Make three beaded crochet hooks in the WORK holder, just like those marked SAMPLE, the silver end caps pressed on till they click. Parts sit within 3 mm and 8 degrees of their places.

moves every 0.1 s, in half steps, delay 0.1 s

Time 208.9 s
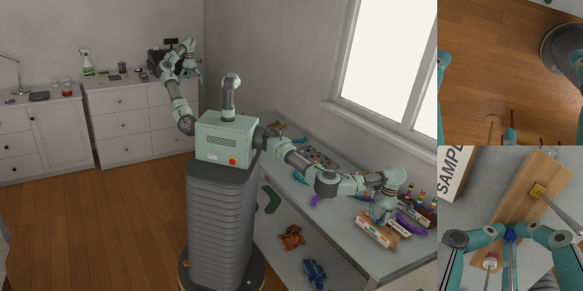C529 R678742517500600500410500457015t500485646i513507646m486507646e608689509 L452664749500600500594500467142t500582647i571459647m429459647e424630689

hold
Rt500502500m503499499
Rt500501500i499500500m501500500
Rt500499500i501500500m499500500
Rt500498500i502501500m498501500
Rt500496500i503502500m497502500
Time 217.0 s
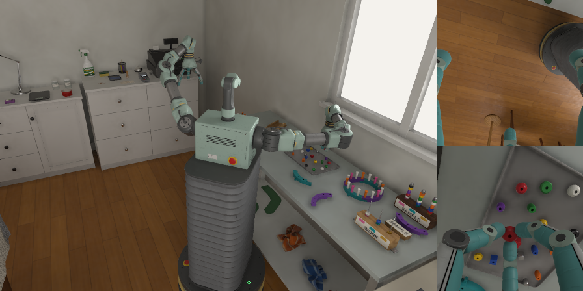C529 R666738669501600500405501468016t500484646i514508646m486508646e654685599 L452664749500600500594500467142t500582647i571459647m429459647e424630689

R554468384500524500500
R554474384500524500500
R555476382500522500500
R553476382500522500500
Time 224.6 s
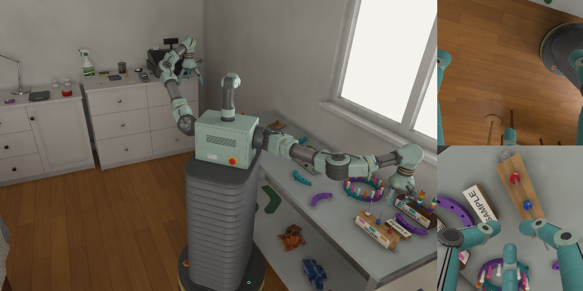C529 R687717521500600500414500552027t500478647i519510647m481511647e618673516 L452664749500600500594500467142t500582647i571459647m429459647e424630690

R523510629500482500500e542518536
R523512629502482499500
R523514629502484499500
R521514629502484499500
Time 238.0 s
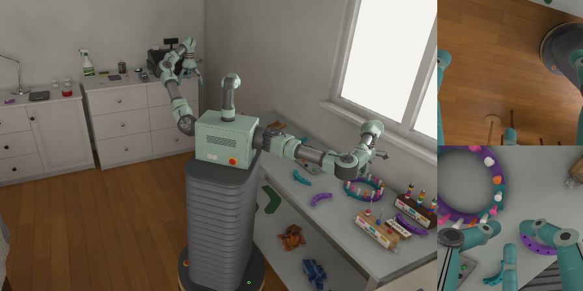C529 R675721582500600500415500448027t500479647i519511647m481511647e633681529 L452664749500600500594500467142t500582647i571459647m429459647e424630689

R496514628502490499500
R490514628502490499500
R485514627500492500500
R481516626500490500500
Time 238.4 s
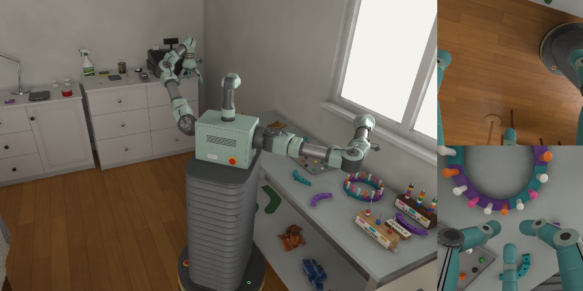C529 R675724605500600500418500443027t500479647i519511647m481511647e643681545 L452664749500600500594500467142t500582647i571459647m429459647e424630689

R476516626502490499500
R470516625502490499500
R463516623502490499500
R459516623500490500500
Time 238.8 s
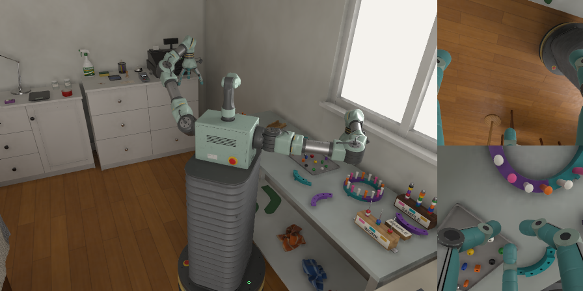C529 R671728631500600500422500437027t500479647i519511647m481511647e652681566 L452664749500600500594500467142t500582647i571459647m429459647e424630689

R454516620502490499500
R447516618502490499500e513498609 Le504502501
R442516615502490499500
R438514614499490498500
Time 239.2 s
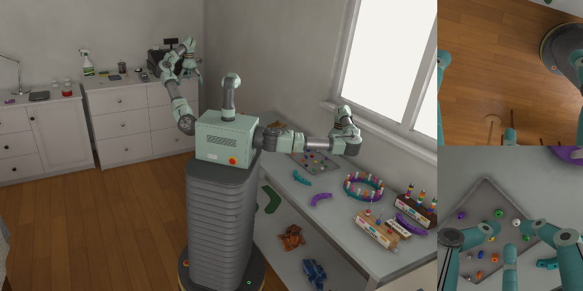C529 R663732652500600500426500433027t500479647i519511647m481511647e655682585 L452664749500600500594500467142t500582647i571459647m429459647e424630689

R434514611500490500500
R432516609502490499500
R432518609502490499500
R431524608502490499500
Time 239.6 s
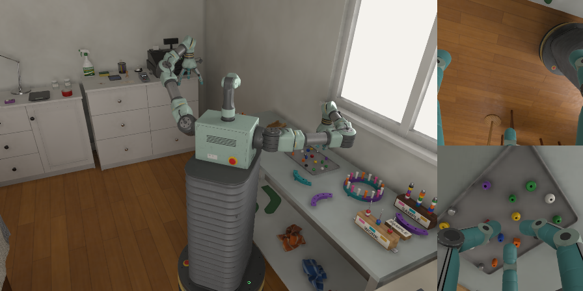C529 R653734670500600500430500429027t500479647i519511647m481511647e654682600 L452664749500600500594500467142t500582647i571459647m429459647e424630689

R433530607500488500500
R437542600500488500500
R444554587
R459558566
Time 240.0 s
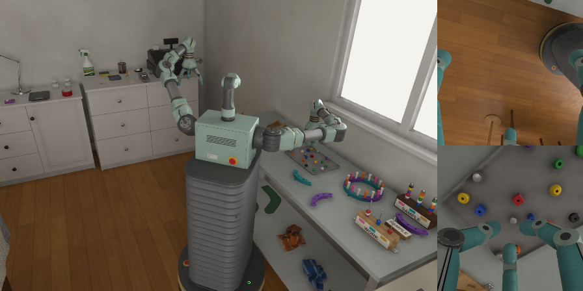C529 R641741691500600499436499424027t500479647i519511647m481511647e648686623 L452664749500600500594500467142t500582647i571459647m429459647e424630689

R476552538
R488536516
R497518503
hold
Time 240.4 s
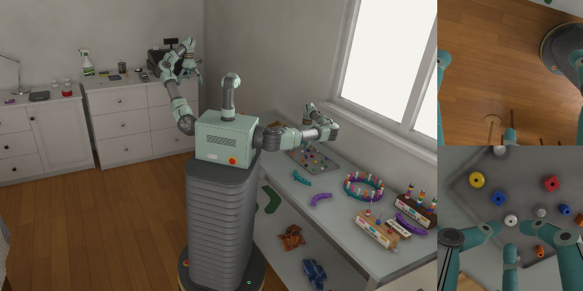C529 R636749699500600499436500423027t500479647i519511647m481511647e645690628 L452664749500600500594500467142t500582647i571459647m429459647e423630689

R499498498502500499500
hold
hold
hold
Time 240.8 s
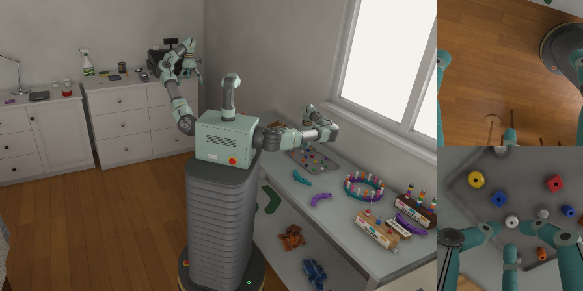C529 R636750699500600500436500423027t500479647i519511647m481511647e645691628 L452664749500600500594500467142t500582647i571459647m429459647e423630689

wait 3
R501498496
hold
hold
R499496498
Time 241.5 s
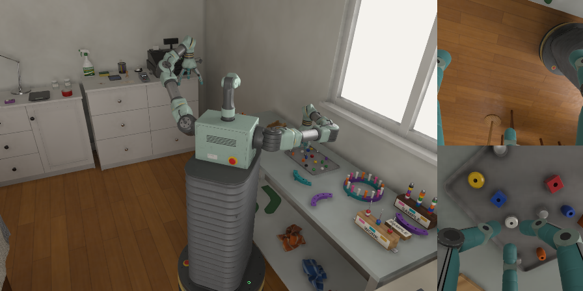C529 R636750698500600500436500423027t500479647i519511647m481511647e645691628 L452664749500600500594500467142t500582647i571459647m429459647e424630689

hold
hold
R498500499500494500500
R498506499500486500500
R497510497500478500500
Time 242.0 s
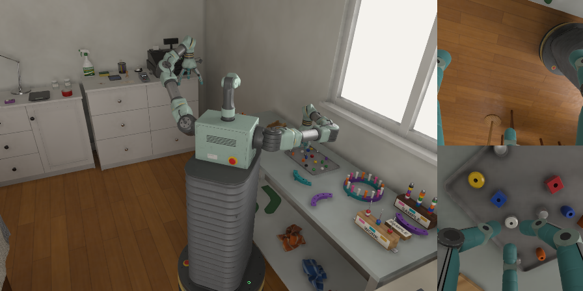C529 R636751698500600500439500421027t500479647i519511647m481511647e645691628 L452664749500600500594500467142t500582647i571459647m429459647e424630689

R497516497500474500500
R497524497500478500500
R499534496
R499534496500494500500
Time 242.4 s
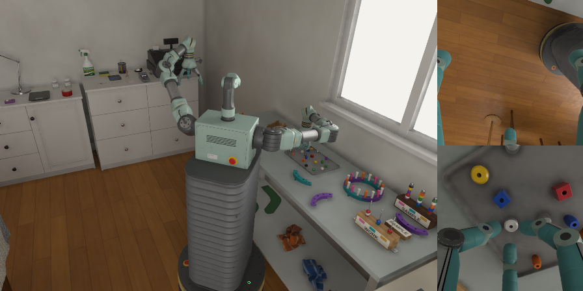C529 R636755698500600500449500414027t500479647i519511647m481511647e645693628 L452664749500600500594500467142t500582647i571459647m429459647e424630689

R499528496
R499514498
R499506498
hold
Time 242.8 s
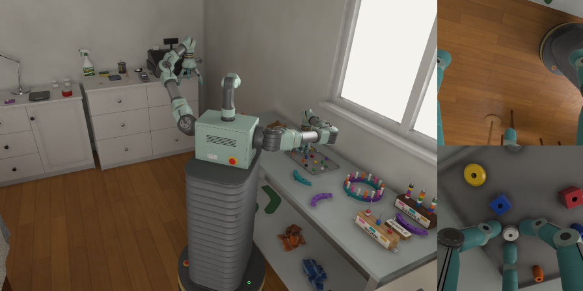C529 R636759698500600500450500413027t500479647i519511647m481511647e645695628 L452664749500600500594500467142t500582647i571459647m429459647e424630689

hold
hold
Rt500504500i495498500m504498500
R499500498t500505500i495497500m505497500
Rt500505500i495497500
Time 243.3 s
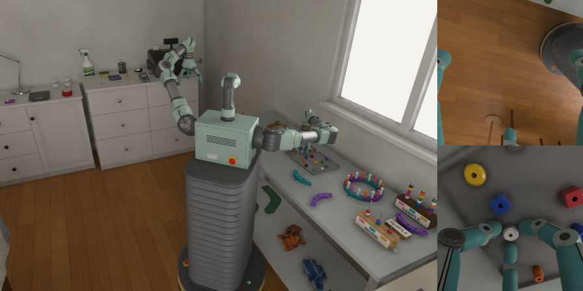C529 R636759698500600500450500413021t500482647i516509647m484509647e645695628 L452664749500600500594500467142t500582647i571459647m429459647e424630689

Rt500505500i495497500m505497500
Rt500505500i495497500m505497500
Rt500502499i496498498m504498498
R499498498t500503498i495497497m505497497
R499484498
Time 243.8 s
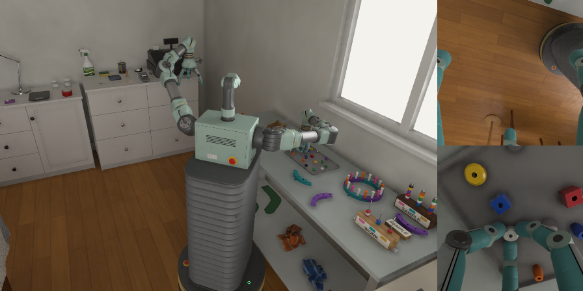C529 R636759698500600500450500413016t500484647i513508647m486508647e645695628 L452664749500600500594500467142t500582647i571459647m429459647e424630689

R501462496
R508430485
R516408470
R531406443500504500500
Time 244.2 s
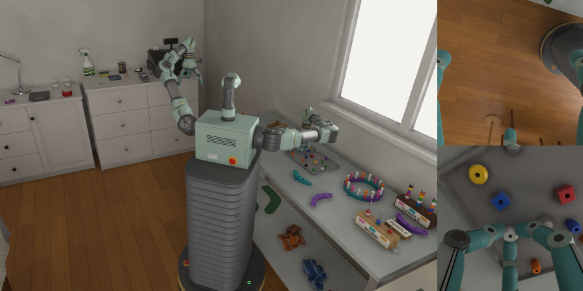C529 R636754698500600500450500413015t500484647i513507647m486508647e645692627 L452664749500600500594500467142t500582647i571459647m429459647e424629689

R545418418500508500500
R556438400498512501500
R562454390499514502500
R565466387499514502500
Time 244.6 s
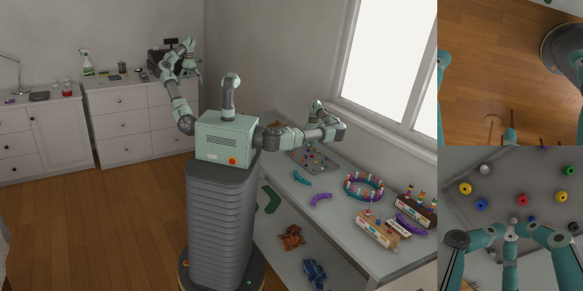C529 R643739686501600500447501415015t500484647i513507647m486508647e651684615 L452664749500600500594500467142t500582647i571459647m429459647e423629689

R566472385500514500500
R564476385500514500500
R564478385500514500500
R562478384500512500500
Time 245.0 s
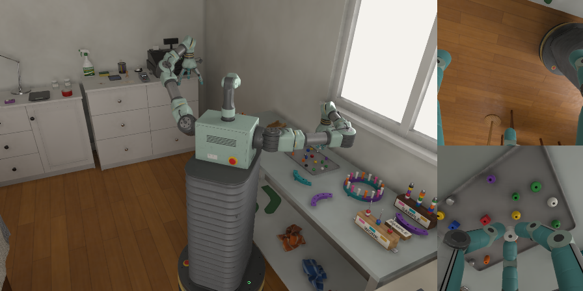C529 R655734666500600500440500420015t500484647i513507647m486508647e654682595 L452664749500600500594500467142t500582647i571459647m429459647e424630689

R559478383498512499500
R556480379498512499500
R552478379500512500500
R548478378500512500500
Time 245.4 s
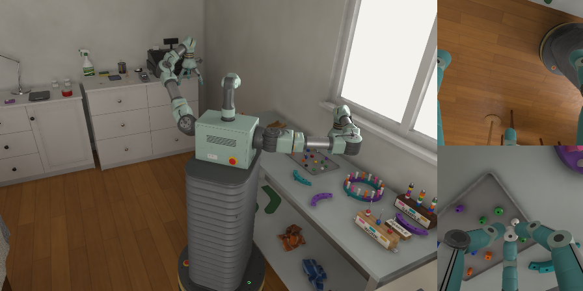C529 R666731645500600500434500425015t500484647i513507647m486508647e654681576 L452664749500600500594500467142t500582647i571459647m429459647e424630689

R541478376500514500500
R536478373498514501500
R531478372500512500500
R527480371500512500500
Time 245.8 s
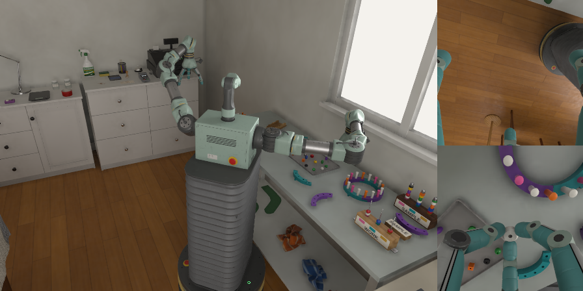C529 R674727623500600500428500431015t500484647i513507647m486508647e650682558 L452664749500600500594500467142t500582647i571459647m429459647e424630689

R523480370499512498500
R516478368498512499500e460502420
R511478368498512501500
R507478369500512500500
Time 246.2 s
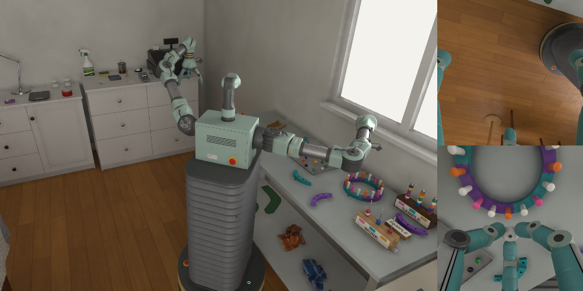C529 R679724600500600500423500436015t500484647i513507647m486508647e642682542 L452664749500600500594500467142t500582647i571459647m429459647e424630689

R505480367500512500500
R501480368500512500500
R497480368498512501500
R492480367498512501500
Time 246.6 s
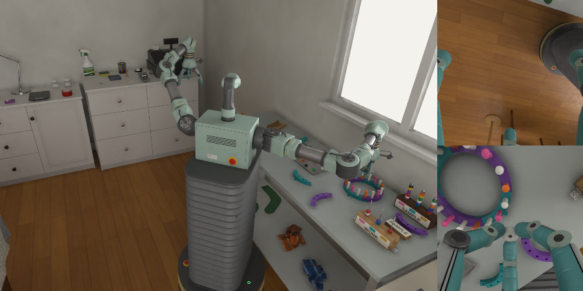C529 R680721577500600501418500442015t500484647i513507647m486508647e632681529 L452664749500600500594500467142t500582647i571459647m429459647e424630689

R490480367498512501500
R492480367499512498500
R493480369499512498500e446480457
R492482367499512498500e452484464
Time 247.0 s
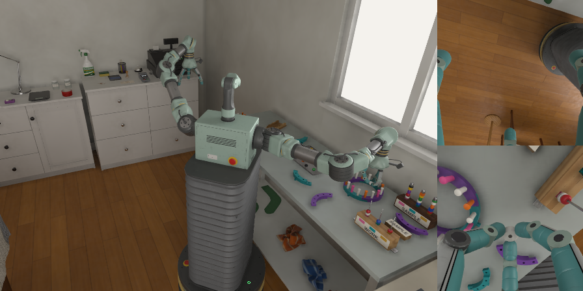C529 R680718554500600500414500448015t500484647i513507647m486508647e621676518 L452664749500600500594500467142t500582647i571459647m429459647e424630689

R490486367500514500500e456486469
R490492372498512501500e459484474
R491498384498510501500e470488482
R493508412
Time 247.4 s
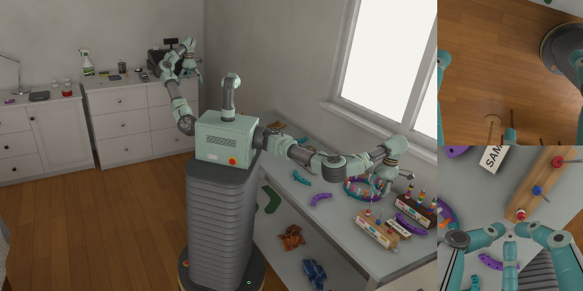C529 R678716530500600500411500455015t500484647i513507647m486508647e613673512 L452664749500600500594500467142t500582647i571459647m429459647e424630689

R495514441
R497512470
hold
hold
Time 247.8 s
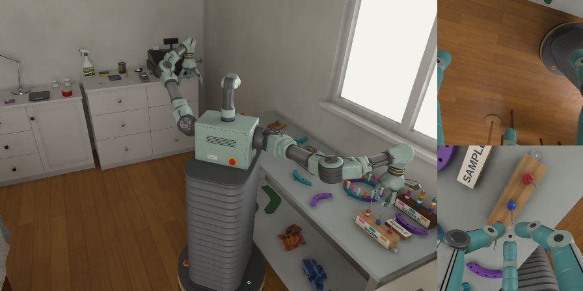C529 R678718518500600500410500457015t500484647i513507647m486508647e610673510 L452664749500600500594500467142t500582647i571459647m429459647e425630689

hold
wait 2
R496498501i495499498m504497498
hold
hold
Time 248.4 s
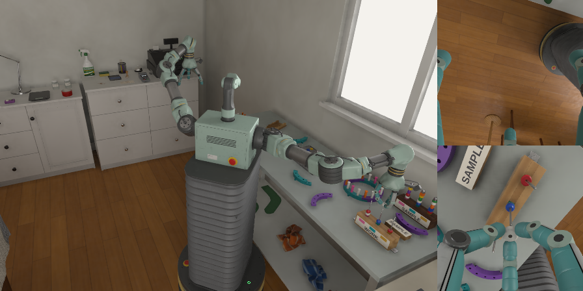C529 R678718518500600499410500457015t500484647i513508647m486507647e610673510 L452664749500600500594500467142t500582647i571459647m429459647e424630689

hold
R499506496502502499500
R500516494
R500520494
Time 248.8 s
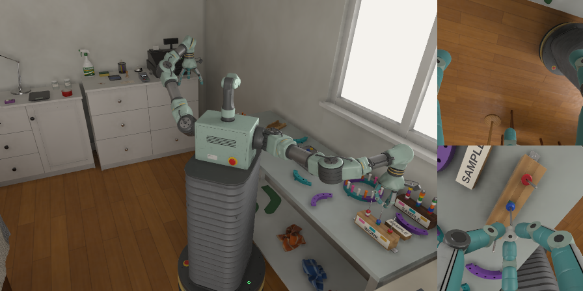C529 R678719518500600500409500458015t500485647i513508647m486507647e610674510 L452664749500600500594500467142t500582647i571459647m429459647e424630689

R497518497i496497498m505499498
R496516501
R494514502
R494508502
